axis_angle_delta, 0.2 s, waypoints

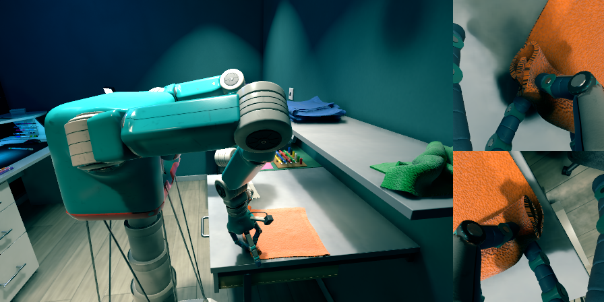R 351 -148 788, 20 0 -98, -94 -27 -20, 6, tips 0 -20 122, 75 0 122, 0 -1 121, -85 0 117. L 354 68 788, 21 0 -98, 94 -27 20, 5, tips 0 17 122, 75 0 122, 0 -1 120, -76 0 121. Base. Camera 276 -725 1298, 4 94 -33, 100 -5 -3

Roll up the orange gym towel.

right position: -4.1 0.1 -1.0; rotation: -0.05 1.00 0.05 3.3; gripper: 0.0; thumb: 0.0 2.8 -1.7; index: 0.1 0.0 0.0; middle: 0.0 -3.2 -3.6; ring: 0.0 0.0 0.0
left position: -4.1 0.3 -1.0; rotation: -0.04 1.00 0.01 3.4; gripper: 0.0; thumb: 0.0 -2.7 -1.9; index: 0.0 0.0 0.0; middle: 0.0 3.0 -3.0; ring: 0.0 0.0 0.0
base: 0.0 0.0 0.0
